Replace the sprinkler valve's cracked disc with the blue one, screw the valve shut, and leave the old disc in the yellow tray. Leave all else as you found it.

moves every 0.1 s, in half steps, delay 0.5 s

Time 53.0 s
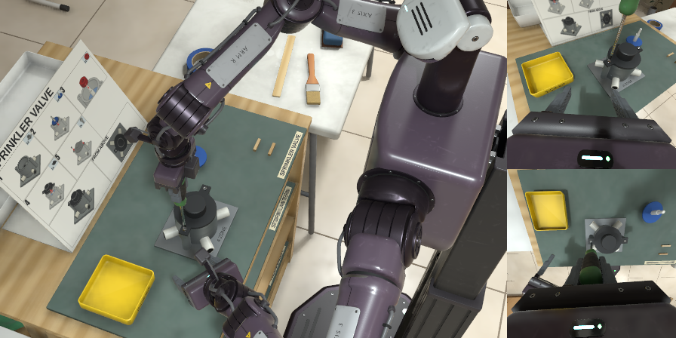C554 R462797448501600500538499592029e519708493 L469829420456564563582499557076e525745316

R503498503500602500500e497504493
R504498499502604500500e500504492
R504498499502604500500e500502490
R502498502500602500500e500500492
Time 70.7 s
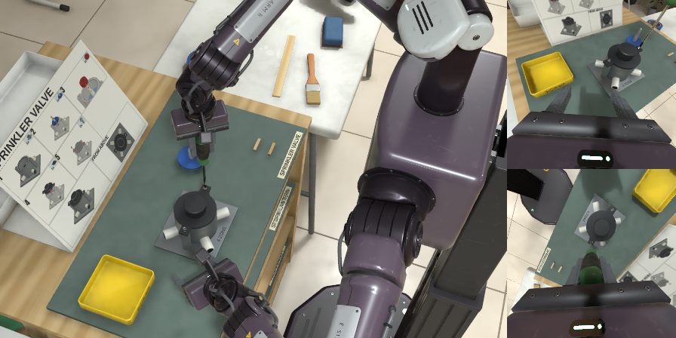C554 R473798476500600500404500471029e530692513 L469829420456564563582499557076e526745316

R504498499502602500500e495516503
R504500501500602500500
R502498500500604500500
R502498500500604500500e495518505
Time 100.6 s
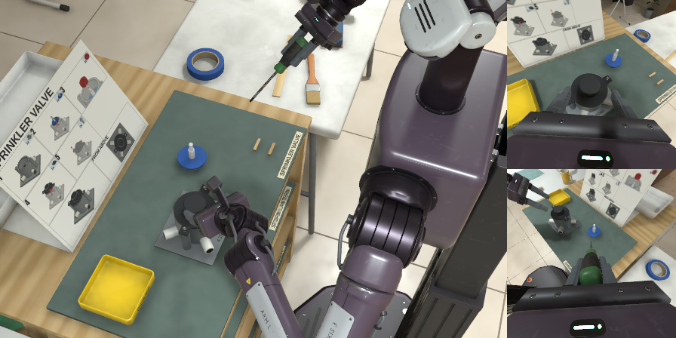C554 R523793541434567466451496587029e640749544 L473821455456564563582501557076e524780335

hold
hold
R501498496 L501500496
R499498494 L499500494
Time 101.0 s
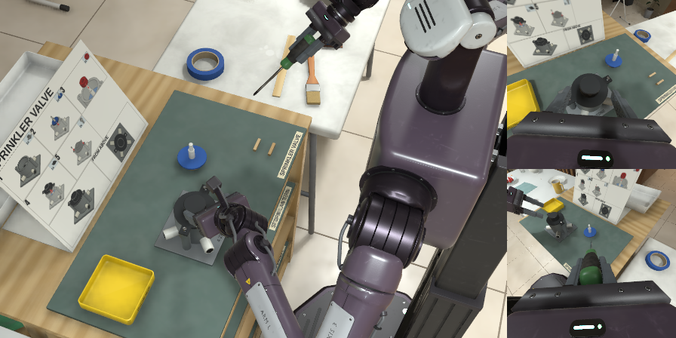C554 R526793544431564467458501591029e644751539 L473821455456564563582501557076e524780336

hold
R501496496
hold
hold
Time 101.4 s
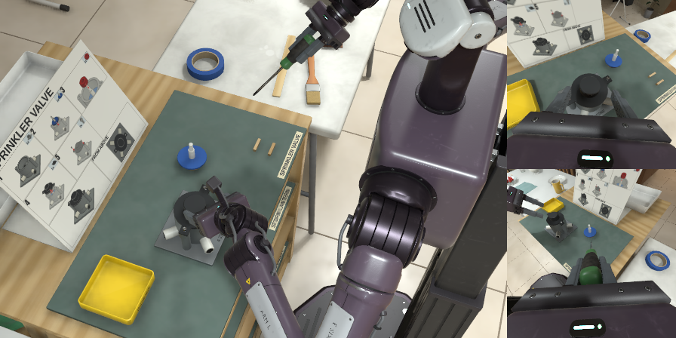C554 R526793544431564467458501591029e644751539 L473821455456564563582501557076e524780336

L497506503
L494516511
L486528519
L482534525
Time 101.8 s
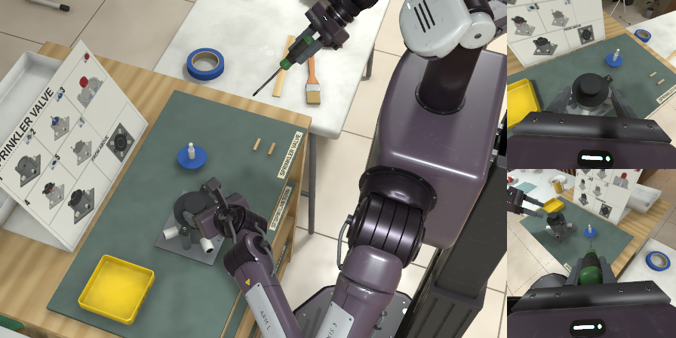C554 R525793543431564467458501591029e644751539 L473821455456564563582501557076e524779335

L483532523500500498500
L486526517
L491518512
L494514511
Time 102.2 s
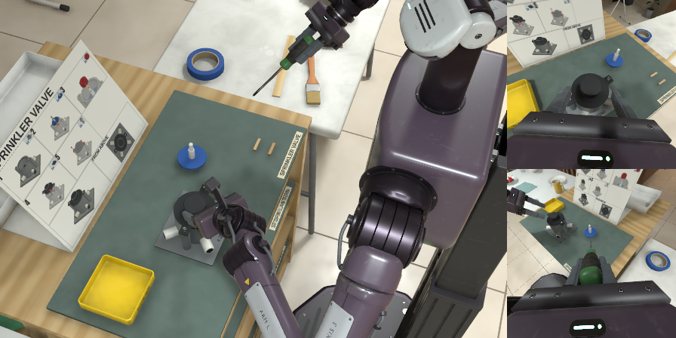C554 R525793543431564467458501591029e644751539 L472823456456564563582501557076e524781337

R503498497
L500502500
hold
L501498496500500500460
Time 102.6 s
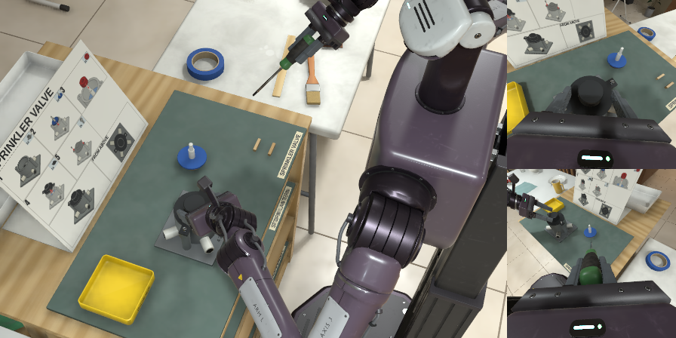C554 R525793543431564467458501591029e644751539 L468830462457565563582500557076e523785343

L501498496500500500460
L500498498500500500460
hold
hold
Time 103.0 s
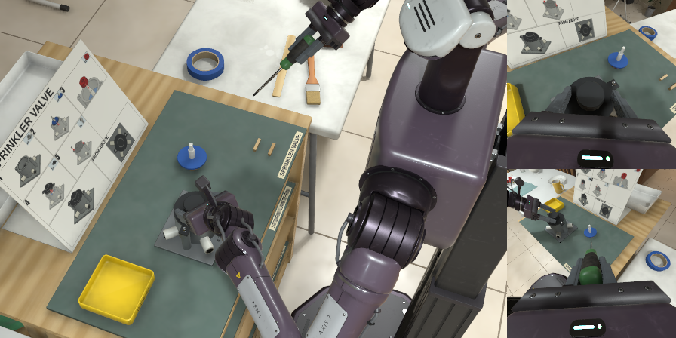C554 R525793543431564467458501591029e644751539 L467832463457565563582500557076e523787345

L503500497502500500460
L503500497502500500460
L503500497500500500490
L502500498500500500490
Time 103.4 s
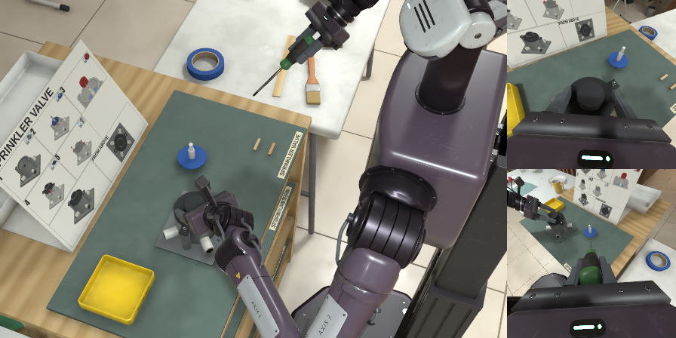C554 R525793543431564467458501591029e644751539 L467832463457565563582500557069e523787345

L502500498500500500490
hold
hold
hold
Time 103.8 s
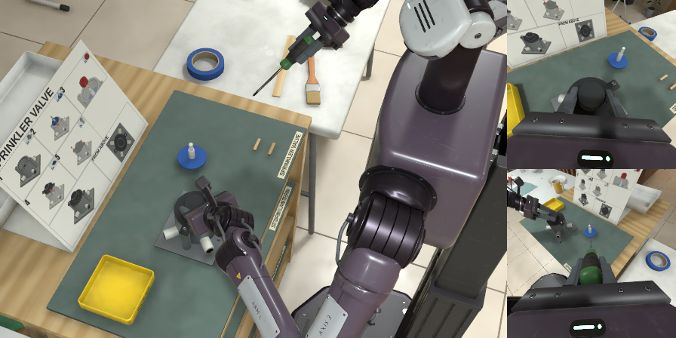C554 R525793543431564467458501591029e644751539 L467832463457565563582500557051e523786345

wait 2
L500492498
L500482498
L500466498
L501460496
L501466496
L500474498e500502502
L500486498
hold
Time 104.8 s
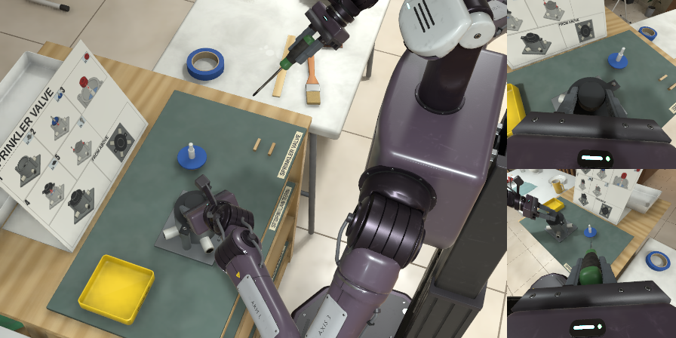C554 R525793543431564467458501591029e644751539 L467830463457565563582500557051e522786345

L500496498
hold
L501498496
L501496484
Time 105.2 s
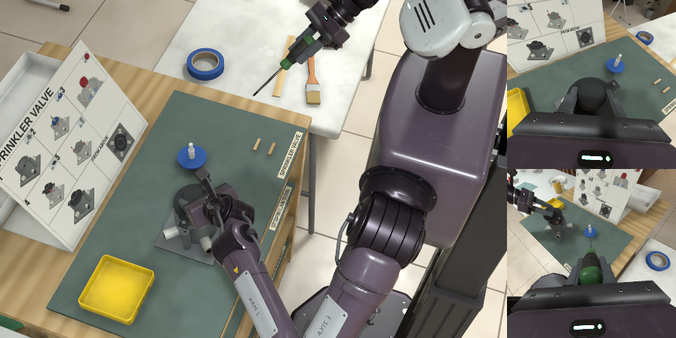C554 R525793543431564467458501591029e644751539 L467824463457565563582500557051e521785345

L503494468
L506490444
L507490420
L507496401
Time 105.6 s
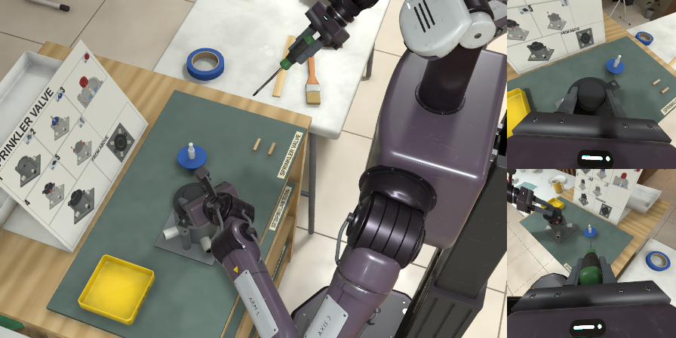C554 R525793543431564467458501591029e644751539 L467823463457565563582500557051e521786345

L508506395
L507520399
L508536404500498500500
L507550409
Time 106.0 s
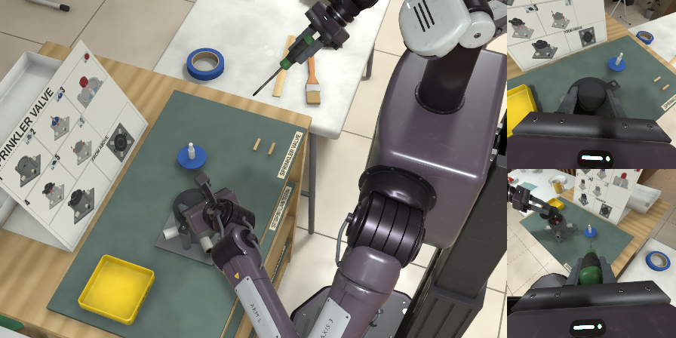C554 R525793543431564467458501591029e644751539 L468822457457565563582500557051e523781338

L506558415
L505566429
L505568446
L504564470
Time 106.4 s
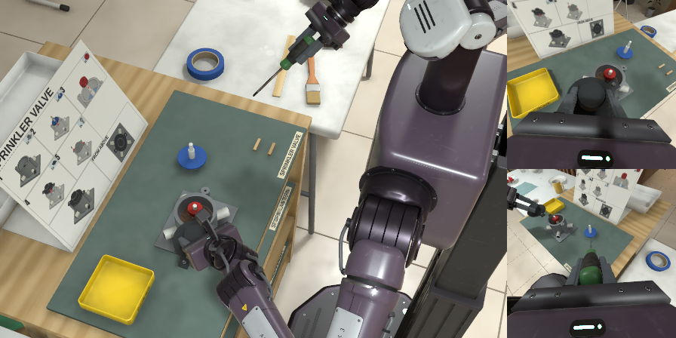C554 R525793543431564467458500591029e644751539 L469823435457565563582500557051e527762321

L502554490
L502540500
L502524500
L502512500
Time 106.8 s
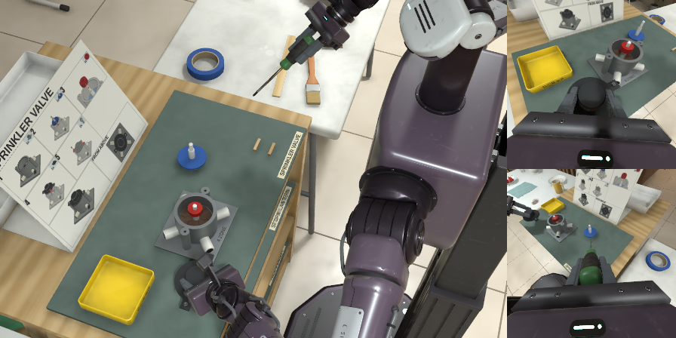C554 R525793543431564467458501591029e644751539 L470836417457565563582500557051e528750316

hold
hold
hold
L502498498500500500525
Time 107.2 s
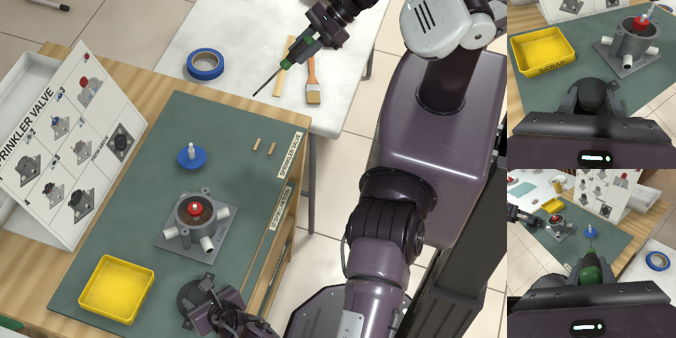C554 R525793543431564468458500591029e644751539 L470848414456565563582500557051e531757318

hold
hold
hold
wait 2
L503494495
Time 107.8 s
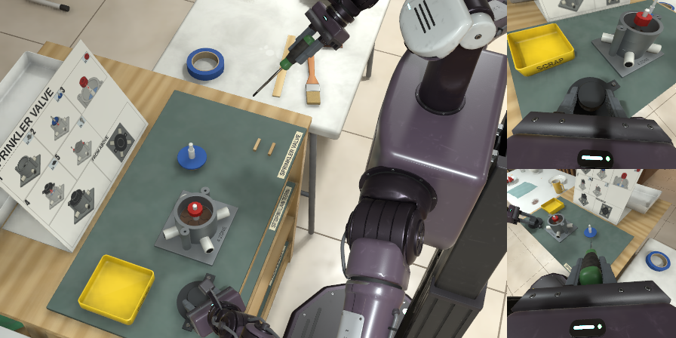C554 R525793543431564468458501591029e644751539 L470850414456565562582500557051e532759318

L508484490
L514468483500500502477
L521450478
L520444504500504500500
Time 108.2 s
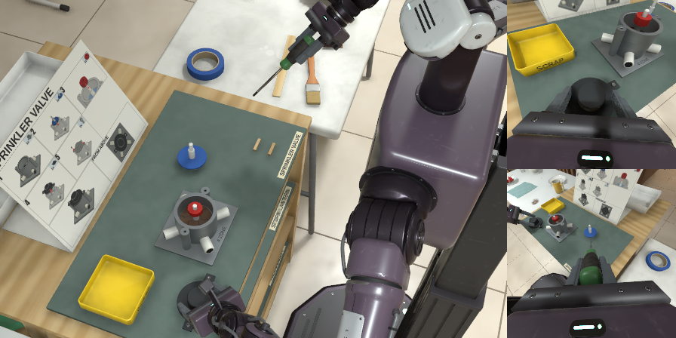C554 R525793543431564468458501591029e644751539 L470849414456565562582500557076e532759318

L509450553500508500500
L498458585500510500500
L495460597500512500500
L495460597500512500500
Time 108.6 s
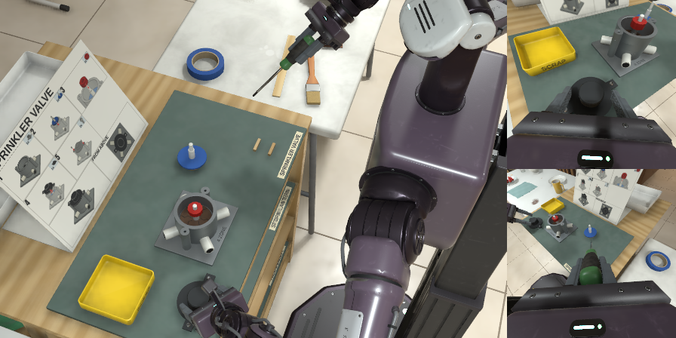C554 R525793543431564467458501591029e644751539 L472846412456565562582500557076e531753316

L495460597500512500500
L496464593498510498500
L496468585498510498500
L497472569500508500500e478556553
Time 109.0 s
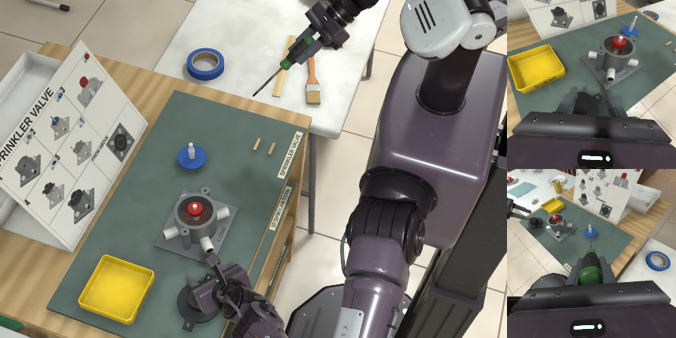C554 R525793543431564468458501591029e644751539 L474834423460565565585500552053e529751316

L501480545500506500500
L501488523
hold
hold
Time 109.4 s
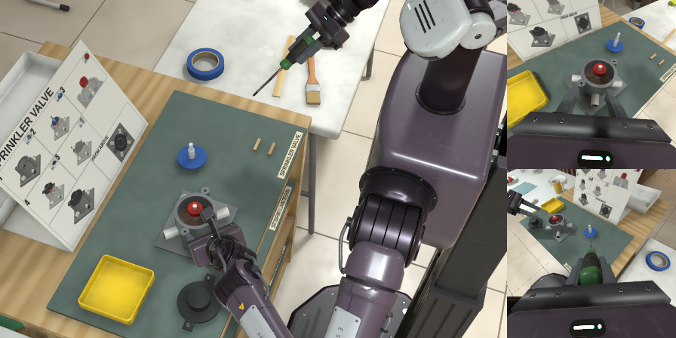C554 R525793543431564468458500591029e644751539 L472826445466566567589500545053e526769326

hold
L497508503
L493518513
L489530522
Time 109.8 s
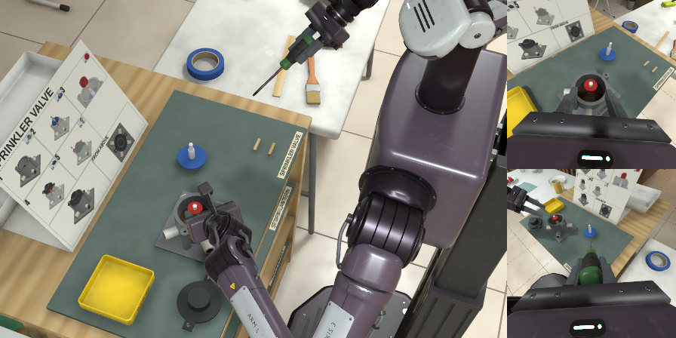C554 R525793543431564467458501591029e644751539 L472823454468566568591500542053e522777334

L486538528
L486532526502500500500
L490526520
L493520515
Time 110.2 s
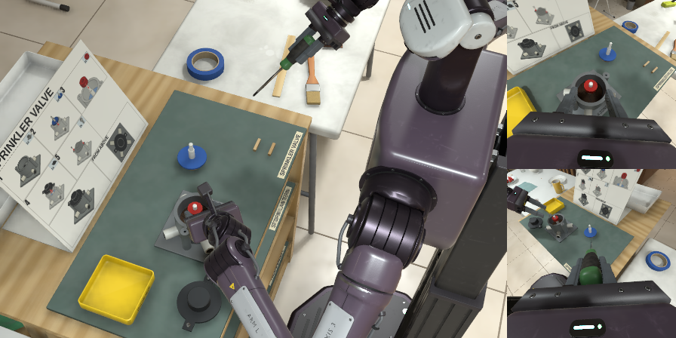C554 R525793543431564467458501591029e644751539 L471824455468566568591500542053e522778335

L496514511
L499508506
L500502500
hold
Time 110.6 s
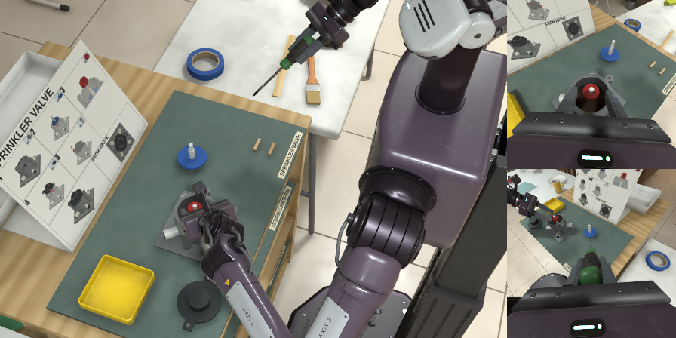C554 R525793543431564467458501591029e644751539 L468832461468565569591500542053e521783341

L500498498500500500460
L501500496500500500460
L503500497500500500460
L502498498500500500460
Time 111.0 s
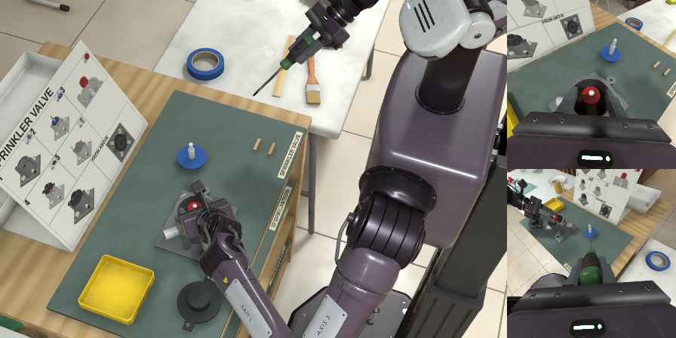C554 R525793543431564467458501591029e644751539 L467835463468565569591500542053e521786345

L502498498500500500466
hold
hold
hold
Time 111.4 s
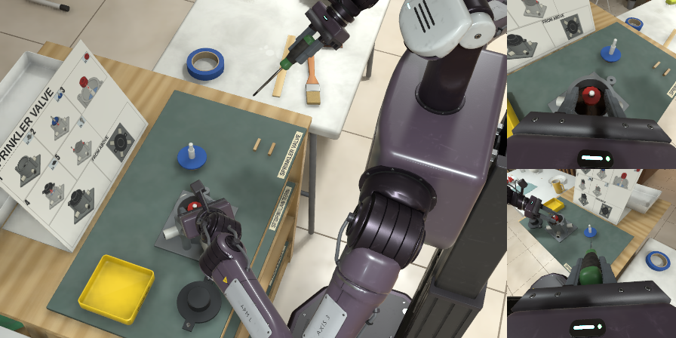C554 R525793543431564467458501591029e644751539 L467835463468565569591500542049e521786345

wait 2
L500486498
L501472496
L503454497
L508444493
L530456484
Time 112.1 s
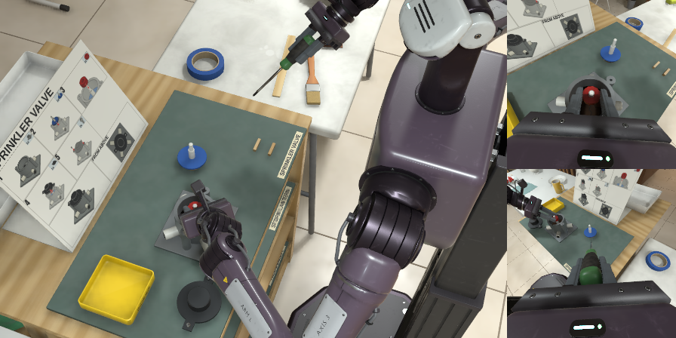C554 R525793543431564467458501591029e644751539 L467835463468566569591500542032e521786345

L557480473e526486463
L573512465
L578540462
L574562463
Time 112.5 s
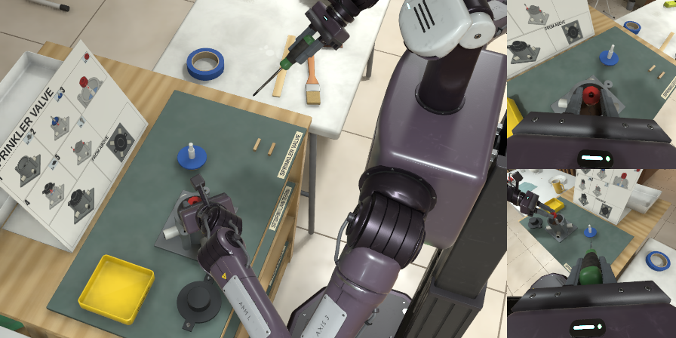C554 R525793543431564467458501591029e644751539 L468827463468565569591500542032e520784344

L564574469
L546578475
L532574484
L518564492
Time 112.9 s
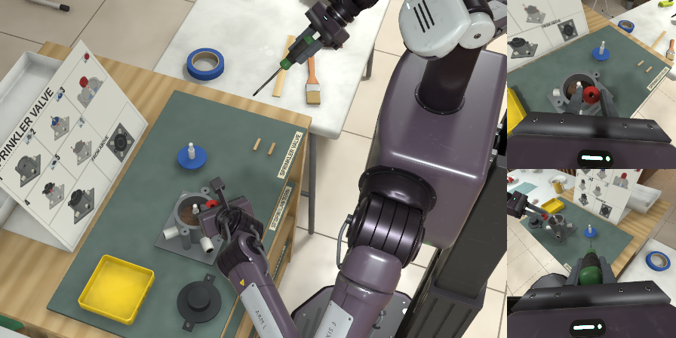C554 R525793543431564467458501591029e644751539 L480826457468566568591500542032e524781337

L507554495
L500538498
L500524498
L500510498
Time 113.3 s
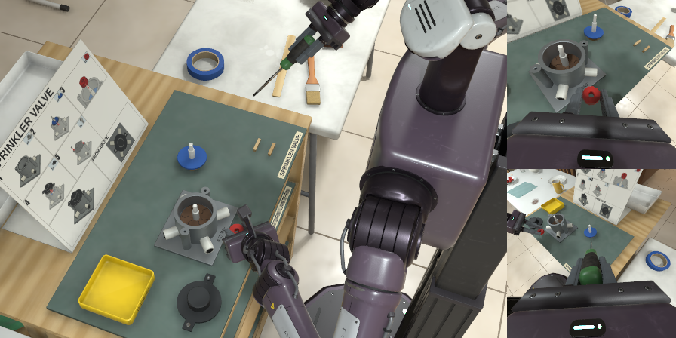C554 R525793543431564467458501591029e644751539 L491840451468566569591500542032e533779331

hold
hold
hold
hold
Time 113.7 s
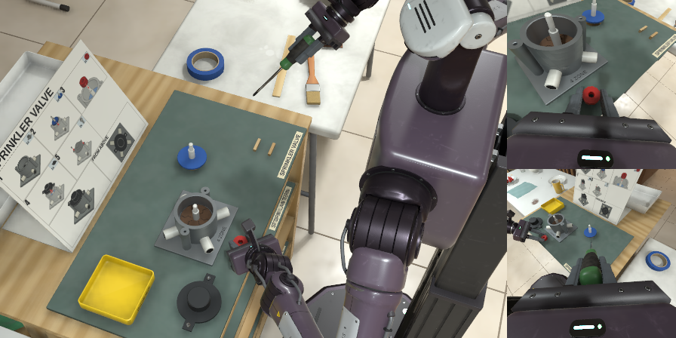C554 R525793543431564467458501591029e644751539 L493853451468565569591500542032e536782333

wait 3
L500500498500500500521
hold
hold
L500498498
hold
hold
L503494495
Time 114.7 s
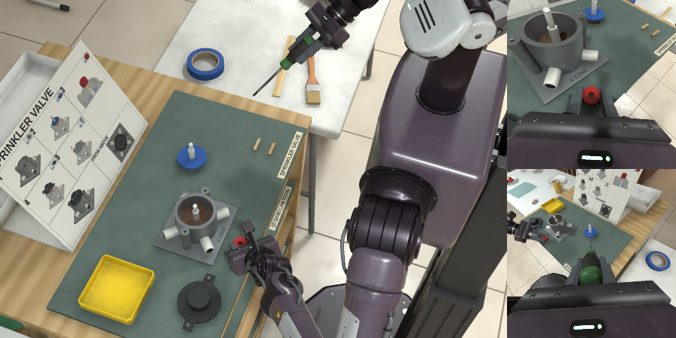C554 R525793543431564467458501591029e644751539 L493853451468566568591500542032e536782333

L506486489
L508472481
L510456472
L497444477502494500482
L472436498502486502500e498488491
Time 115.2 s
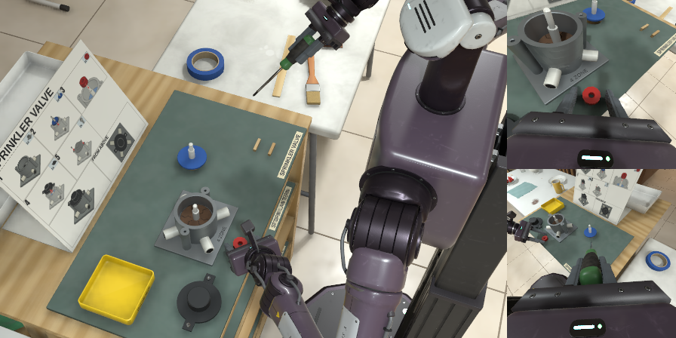C554 R525793543431564467458501591029e644751539 L493853451468566568591500542053e536782333

L450432516502480502500e496512511
L437434527502478500500e488526526
L434438531502478500500
L441442528503480503500
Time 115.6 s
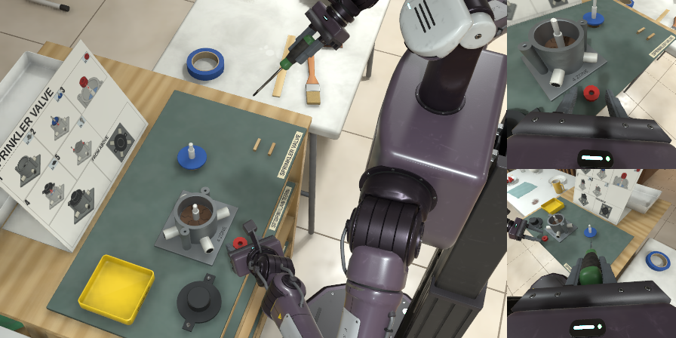C554 R525793543431564467458501591029e644751539 L495847447468566568591500542053e536777329

L455454521503484503500
L471470512502490500500
L487484505500494500500
L494492501
